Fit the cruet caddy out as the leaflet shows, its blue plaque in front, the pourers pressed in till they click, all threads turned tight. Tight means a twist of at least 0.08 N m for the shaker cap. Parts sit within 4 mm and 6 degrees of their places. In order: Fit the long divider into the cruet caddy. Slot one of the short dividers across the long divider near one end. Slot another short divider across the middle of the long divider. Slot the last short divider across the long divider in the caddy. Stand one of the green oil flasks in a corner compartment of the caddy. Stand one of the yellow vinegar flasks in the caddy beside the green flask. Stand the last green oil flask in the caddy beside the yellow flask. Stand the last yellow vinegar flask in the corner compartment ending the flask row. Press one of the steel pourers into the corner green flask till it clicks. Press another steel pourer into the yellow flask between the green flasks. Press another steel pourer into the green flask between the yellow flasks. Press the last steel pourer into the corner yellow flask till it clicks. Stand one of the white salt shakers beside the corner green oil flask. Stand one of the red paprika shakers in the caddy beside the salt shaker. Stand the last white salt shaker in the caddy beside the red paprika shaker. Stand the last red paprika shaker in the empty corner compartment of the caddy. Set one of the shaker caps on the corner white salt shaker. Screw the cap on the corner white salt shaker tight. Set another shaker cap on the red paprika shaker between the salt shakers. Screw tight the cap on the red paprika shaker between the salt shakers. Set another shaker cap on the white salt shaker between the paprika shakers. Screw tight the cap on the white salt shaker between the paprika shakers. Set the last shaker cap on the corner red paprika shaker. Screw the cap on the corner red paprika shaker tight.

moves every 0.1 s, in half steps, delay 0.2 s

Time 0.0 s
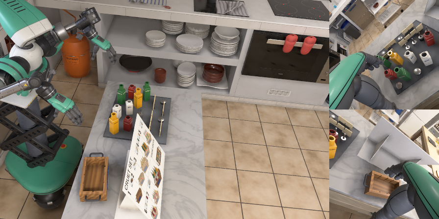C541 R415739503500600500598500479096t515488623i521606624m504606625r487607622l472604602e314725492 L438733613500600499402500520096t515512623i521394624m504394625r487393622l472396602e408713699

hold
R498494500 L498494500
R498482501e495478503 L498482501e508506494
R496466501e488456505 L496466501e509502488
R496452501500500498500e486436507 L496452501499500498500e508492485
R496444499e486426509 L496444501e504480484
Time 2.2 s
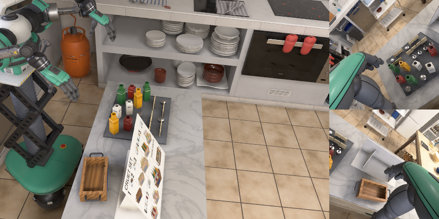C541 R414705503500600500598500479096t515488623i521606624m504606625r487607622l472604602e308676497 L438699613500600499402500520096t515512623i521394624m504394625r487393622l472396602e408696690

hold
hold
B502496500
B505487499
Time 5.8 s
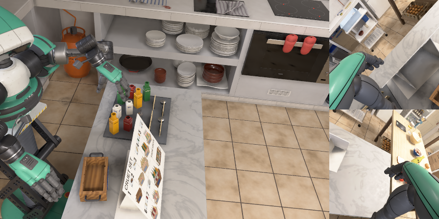C541 R426704390500600500594500466096t515488623i521606624m504606625r487607622l472604602e320677398 L464698496500600499406500533096t515512623i521394624m504394625r487393622l472396602e445697575

hold
hold
hold
R523512532509510504500t500504501i500497501m500496500r500496500l500497502
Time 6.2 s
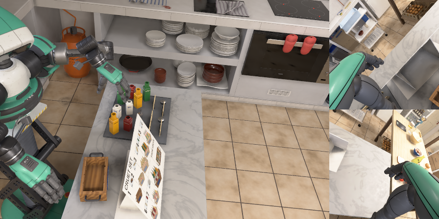C541 R426704390500600500594500466096t515488623i521606624m504606625r487607622l472604602e320677398 L465698496500600499406500533096t515512623i521394624m504394625r487393622l472396602e445697575

R546526567519518507500t500509501i500491501m500491500r500491500l500493504
R559534588524524510500t500510501i500489501m500488500r500488500l500491504
R560534591525524508500t500513500i500488500m500488500r500488500l501491504
R560534591525526508500t500512500i500489500m500488500r500488500l501492503
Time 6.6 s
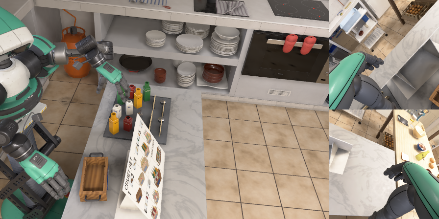C541 R432708398497600508591506459090t515495624i521599626m504600625r488600622l472600605e324671400 L464698495500600499406500533096t515512623i521394624m504394625r487393622l472396602e445697575

R559534590525526508500t500512500i500489500m500488500r500488500l500491502
R557532588525526508500t500513500i500489500m500488500r500488500l500487501
R559534588525524508500t500512500i500489500m500488500r500488500l500487500e580482525
R559534588525524508500t500510500i500488500m500488500r500488500l500488500e582506511
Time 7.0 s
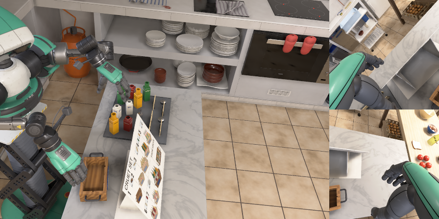C541 R444715418493596526582520447060t515509624i521584626m504584625r488584622l473587609e339660406 L465698496500600499406500533096t515512623i521394624m504394625r487393622l472396602e445697575

R561536589525524508500t500509500i500495500m500495500r500495500l500494500e582526503
R559536588525524508500t500502500i500494500m500495500r500495500l500495500e582538501
R559538586525524508500t500503500m500497500l500498500e580536509
R559536586525526508500m500499500e578534517
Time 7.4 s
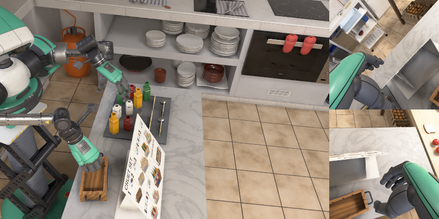C541 R455722437493590543571535439036t515522624i521573626m504573625r488573622l472574609e355659409 L465698496500600499406500533096t515512623i521394624m504394625r487393622l472396602e445697575

R559534588525526506500t501509498i500495499m500497499e577534523
R557536590523524508500t500501500i500499500m500499500e577564512
R550534582523522506500i500501500e569598496
R531526551516516504500t499497501e544586490
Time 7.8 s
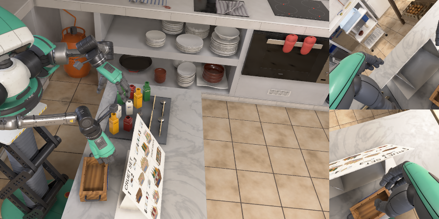C541 R467730455496581559557550435027t516527624i521567625m504569625r488570622l472572609e372667412 L465698496500600499406500533096t515512623i521394624m504394625r487393622l472396602e445697575

R512512517
hold
hold
hold
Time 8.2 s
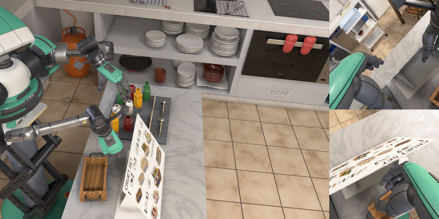C541 R473734465499575566550557435030t515524625i521569625m504569625r488570622l472572609e381681412 L465698496500600499406500533096t515512623i521394624m504394625r487393622l472396602e445697575

hold
hold
Lr500501500
Li501500500m501500500r500518501l500505503
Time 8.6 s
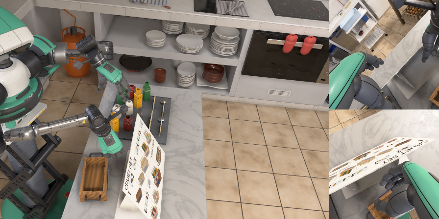C541 R473733465499575566550557435030t515524625i521569625m504569625r488570622l472572609e381681412 L464698496500600499406500533096t515512623i521394624m504394625r487393622l472396602e445697575

Li502500500r501548490l503533506
Li502500500m502500500r502562461l507560489
R500498500 Lr502543450l507557460
Lr501517458l502529455
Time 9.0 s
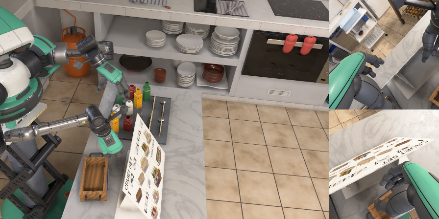C541 R473733465499575566550557435030t515524625i521569625m504569625r488570622l472572609e381681412 L464698496500600499406500533096t515512623i522395624m505394625r488429618l474418609e445697575

Lr501502481l501505470
hold
R496502499502500499500 L501502502t500498501i501505501m500502500r500500497l501500496
R471520493511502497500e467498474 L511522521500498500500t500493501i501511501m500508500e498496534
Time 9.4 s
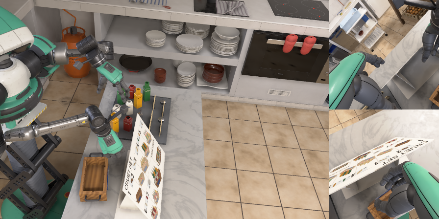C541 R473733465499575566550557435030t515524625i521569625m504569625r488570622l472572609e381681412 L465698496500600499406500533096t515512623i523394624m506394625r490460568l478461562e445697575

R439542481522506493500e428494450 L525548543500496500500t500489501i500514501m500512500r500500499e489494573
R412556473529508489500e400496439 L536568562500494500500t500487501i500512500m500512500e480510592
R402558472532508487500e391502441 L538574571500494500500t500488500i500511500m500512500e479530588
R401560474532508487500e391512449 L542578574500492500500t500488500i500511500m500512500e476542581
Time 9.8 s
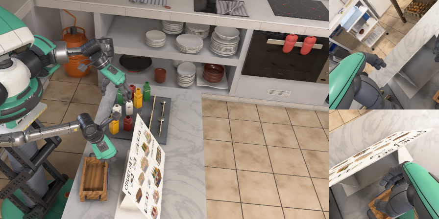C541 R466738462504569573551561439030t515524625i521569625m504569625r488570622l472572609e375680407 L468705501500600500405500532082t515503624i524408626m506404625r490460566l479461560e444697582

R403560475532508487500e391522457 L544578572500492500500t500488500i500512500m500512500e472538575
R406562473531508489500e388548461 L544582572500494500500t500488500i500512500m500512500
R406560473531508489500e384564468 L542580572500494500500t500489500i500512500m500512500
R405560475531508489500e378584475 L542580572500492500500t500490500i500513500m500512500e463536559
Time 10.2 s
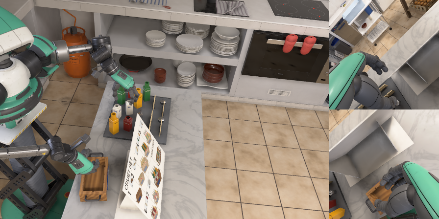C541 R447750457515551585553568450030t515524625i521569625m504569625r488570622l472572609e353682397 L477720515500600499404500527053t515488625i524422626m506419625r490460566l479461560e440703599

R405560477530508487500e372598494 L542578572500492500500t500491500i500506500m500512500
R407562476530508487500e366610511 L542578572500492500500t500490500i500505500m500505500
R409562476532508487500e360624536 L544578574500494500500t500496500m500505500
R411560478531506489500e362632561 L544580574500494500500t500496500
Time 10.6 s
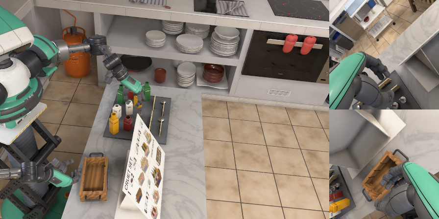C541 R428761451524531592557573461030t515524625i521569625m504569625r488570622l472572609e328698392 L486736529500600499402500522027t515476625i524435626m506434625r490460566l479461560e432710611

R418554482530506487500e378618580 L544580572500494498500t500497499i500503499m500503499
R443538488518504492500e424570560 L542580572500492498500t500498500i500500499m500501500
R474516496 L542580572500492500500t500499500
L545582570500492500500i500499500
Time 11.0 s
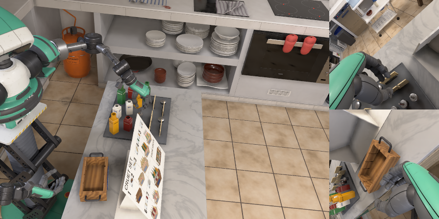C541 R411772446531509595561574473030t515524625i521570625m504569625r488570622l472572609e302723403 L494752544500600500402500518018t515470624i524438625m506437625r490460566l479461560e425713620

R502500499500500500500 L545582568500494500500
R502500499 L540586565500494498500
L535588560500492498500
L524588545
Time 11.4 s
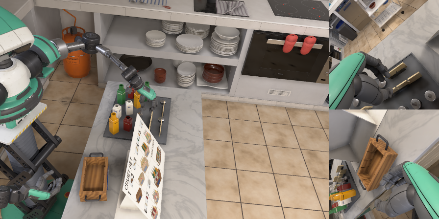C541 R410772446531508595561574474030t515524625i521570625m504569625r488570622l472572609e297726407 L503769558499600500401499513018t515470624i524437625m506437625r490460566l479461560e421715623

L514582526500496500500
L505556512
L503522503500498498500
hold
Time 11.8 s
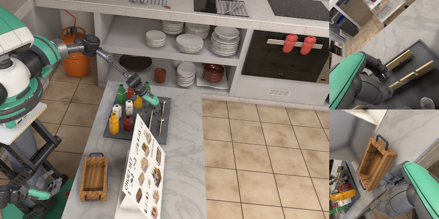C541 R410772446531508595561574474030t515524625i521570625m504569625r488570622l472572609e297726407 L508786566499600500400499510018t515470624i524437625m506437625r490460566l479461560e420719623

hold
hold
L500500500
L500502500
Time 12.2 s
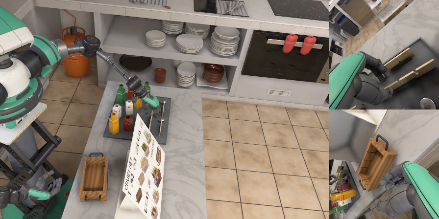C541 R410772446531508595561574474030t515524625i521570625m504569625r488570622l472572609e297726407 L508787566500600500400500509018t515470624i524437625m506437625r490460566l479461560e420720623

L502516500
L503532503
L501542502
L501540502500498500500
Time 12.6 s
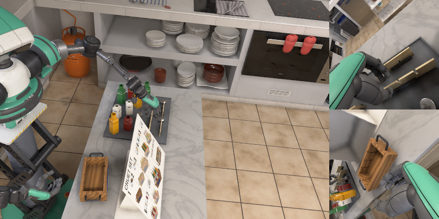C541 R410772446531508595561574474030t515524625i521570625m504569625r488570622l472572609e298726407 L508789566500600500400500509018t515470624i524437625m506437625r490460566l479461560e420720623

L500526500
L500510500
hold
Lt500497500i500501501m500503500
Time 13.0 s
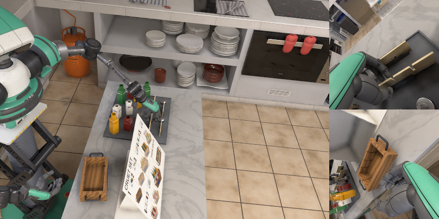C541 R410772446531508595561574474030t515524625i521570625m504569625r488570622l472572609e297726407 L509796567500600500400500508018t515470624i524437625m506437625r490460566l479461560e421723621

Lt500495500i500504501m500505500
Lt500495500i500505500m500505500
Lt500495500i500507500m500506500
Lt500495500i500506500m500506500
Lt499495500i500506500m500506500
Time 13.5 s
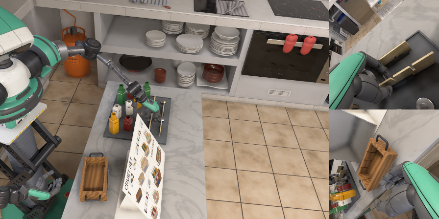C541 R410772446531508595561574474030t515524625i521570625m504569625r488570622l472572609e297726407 L509796567500600500400500508010t515466625i524440626m506441626r490460566l479461560e421723621

Lt499495500i500506500m500505500
Lt500496498i499503498m500502498
Lt501487495i498506497m500505496r500500498l500499498
Lt502479491i497508496m499509494r500500497l501500497
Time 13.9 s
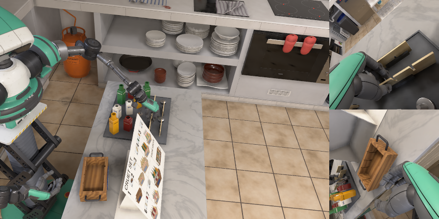C541 R410772446531508595561574474030t515524625i521570625m504569625r488570622l472572609e297726407 L509795567500600500400500508001t515463625i524446626m506447626r490460566l479461560e421723621

Lt503479491i498509496m499510495r500500497l501500497
Li498510496r500500497l501500497
Lr500500497
Lr500500497l500500498
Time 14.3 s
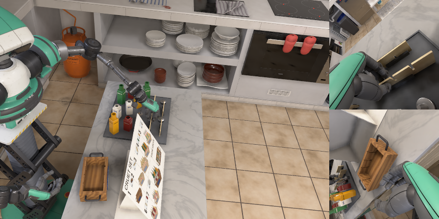C541 R410772446531508595561574474030t515524625i521570625m504569625r488570622l472572609e297726407 L509796567500600500400500508000t515461624i523447625m506447625r490460563l479461557e421723621

Lr500500497l500500498
hold
L500484500r500499497l500499498
L500452500e498476510
L500418498
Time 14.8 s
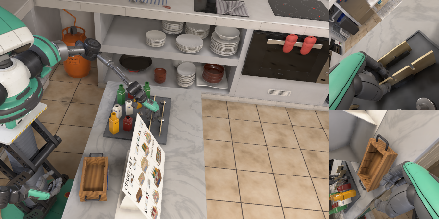C541 R410772446531508595561574474030t515524625i521570625m504569625r488570622l472572609e297726407 L509796567500600500400500508000t515460624i524447625m506447625r490460559l479461554e421723621

L499396498500498500500r499499499l500499499
L497386497500498500500
L497382495500496500500
L496380493r500498499l500499499
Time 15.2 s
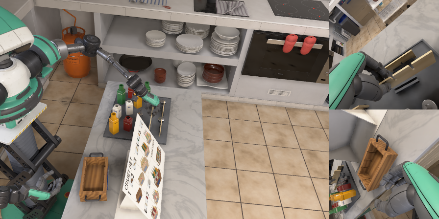C541 R410772446531508595561574474030t515524625i521570625m504569625r488570622l472572609e298726407 L509782566501600500400501508000t515460624i524447625m506447625r490459557l478460552e420718623

L495382488500498500500
L491382486500498498500
L488384481500496498500
L484384473e517476488
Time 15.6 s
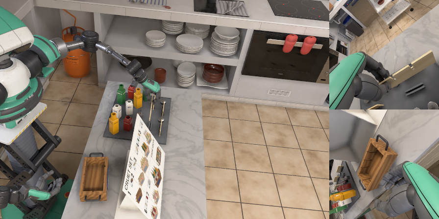C541 R410772446531508595561574474030t515524625i521570625m504569625r488570622l472572609e298726407 L508758565501600500400501506000t515460624i524447625m506447625r490457556l478458551e419712625

L479388466500496500500
L472398452
L462416437500498500500
L451440422500498500500
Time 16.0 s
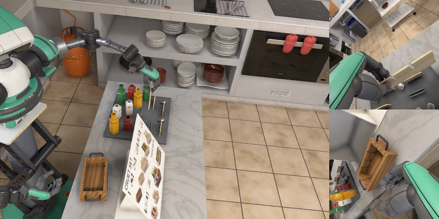C541 R410772446531508595561574474030t515524625i521570625m504569625r488570622l472572609e298726407 L504735560503600500400503503000t515460624i524447625m506447625r490457556l478458551e422708623

L443474412500496498500
L439502405
L437518403500498500500e536504451
L437522403500498500500e538504443
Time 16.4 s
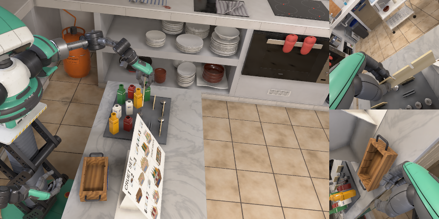C541 R410772446531508595561574474030t515524625i521570625m504569625r488570622l472572609e298726407 L495723546503600500400503501000t515460624i524447625m506447625r490457556l478458551e429707616

L437524403500496498500e537506439
L437524403
L437524403500498500500
L437528403500498500500e535502416
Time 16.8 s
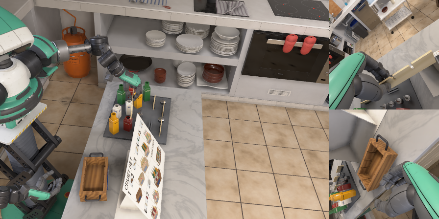C541 R410772446531508595561574474030t515524625i521570625m504569625r488570622l472572609e298726407 L482727527504600500400504499000t515460624i524447625m506447625r490457556l478458551e436708605

L437526403e530478417
L437524403498498500500e525454420
L437522403498496500500e520444410
L439528405e512440406
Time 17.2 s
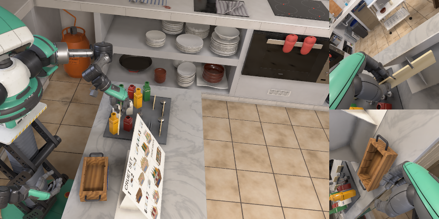C541 R410773446531508595561574474030t515524625i521570625m504569625r488570622l472572609e298726407 L470733507505600500400505498000t515460624i524447625m506447625r490457556l478458551e443708589

L440538409500498498500e504442404
L444552415500498498500e498462405
L450568424500496500500e495498408
R500498500 L458582436e494526422
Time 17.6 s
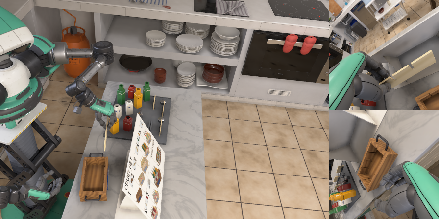C541 R410772446531508595561574474030t515524625i521570625m504569625r488570622l472572609e298726407 L457739488506600500400506495000t515460624i524447625m506447625r490457556l478458551e446696571

L467598451498498500500
L475606465499498498500
L483612477t503481492i497511495m499511494
L491608487499498498500e491552471
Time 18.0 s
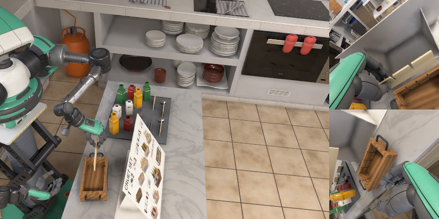C541 R410772445531508595561574474030t515524625i521570625m504569625r488570622l472572609e298726407 L449755475506600501400506493000t515460624i524447625m506447625r490457556l478458551e444699554

L495594495498498500500e492544482
L499566498e495528488
L500532500
L500508500500500500500
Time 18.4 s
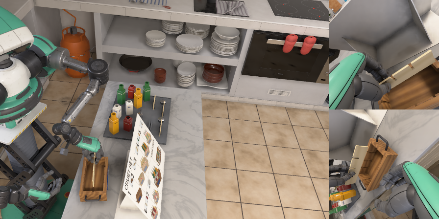C541 R410772445531508595561574474030t515524625i521570625m504569625r488570622l472572609e298726407 L446776471507600501401507491000t515461624i524447625m505447625r490457556l478458551e442710548

hold
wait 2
L498502501502502499500
L498504501
L496506501503504497500
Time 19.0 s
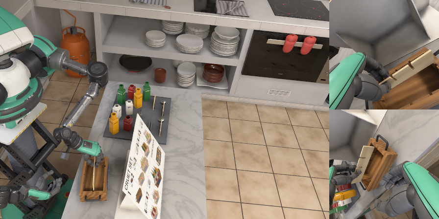C541 R410772446531508595561574474030t515524625i521570625m504569625r488570622l472572609e297726407 L446780471507600501401507491000t515461624i524447625m505447625r490457556l478458551e442712547

L498506501
L498506501502502499500
L500506502
L500508500
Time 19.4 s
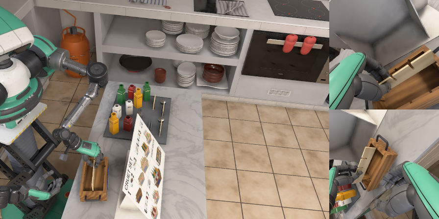C541 R410772446531508595561574474030t515524625i521570625m504569625r488570622l472572609e297726407 L446781472509600502401509493000t515461624i524447625m505447625r490457556l478458551e442712547

hold
L500504498
L500502498498500500500
L500506500494500501500
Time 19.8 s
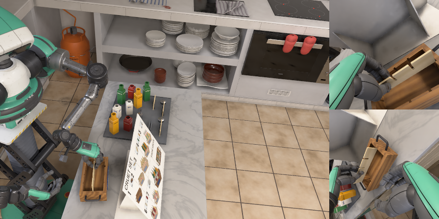C541 R410772446531508595561574474030t515524625i521570625m504569625r488570622l472572609e297726407 L446783472509600503401509493000t515461624i524447625m505447625r490457556l478458551e442713546

L500508502
L501510504496500499500
L500508502
hold
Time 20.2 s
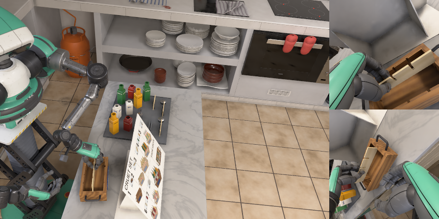C541 R410772446531508595561574474030t515524625i521570625m504569625r488570622l472572609e297726407 L446784471509600500401509493000t515461624i524447625m505447625r490457556l478458551e442714547

hold
hold
L500508502
L500518500
